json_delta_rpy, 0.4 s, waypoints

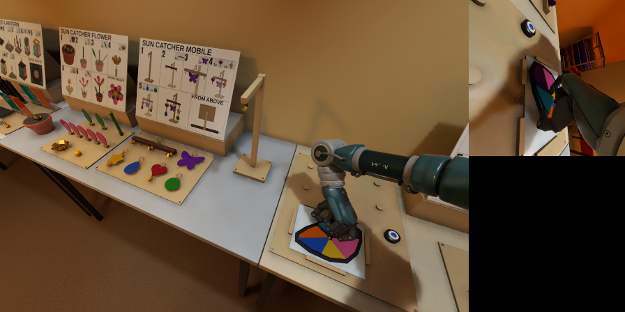R 452 -107 7, -34 20 -92, -56 -83 3, 22, tips 17 21 106, 17 71 106, 7 44 65, -10 42 58, -22 41 53. Base. Camera 129 30 539, 65 28 -70, 40 -92 0

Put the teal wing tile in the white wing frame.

{"arm": {"position": {"x": 0.2, "y": -0.3, "z": -0.8}, "rotation": {"roll": 0.1, "pitch": -0.1, "yaw": 0.0}, "grip": 0.29, "thumb": {"thumb_x": -0.5, "thumb_y": -2.4, "thumb_z": 0.4}, "index": {"index_x": -1.0, "index_y": 5.7, "index_z": 1.1}, "middle": {"middle_x": 0.0, "middle_y": 0.0, "middle_z": -0.1}, "ring": {"ring_x": 0.0, "ring_y": 0.1, "ring_z": -0.1}, "little": {"little_x": 0.2, "little_y": 0.0, "little_z": -0.1}}, "base": {"forward": 0.1, "left": 0.0, "turn_left": 0.0}}
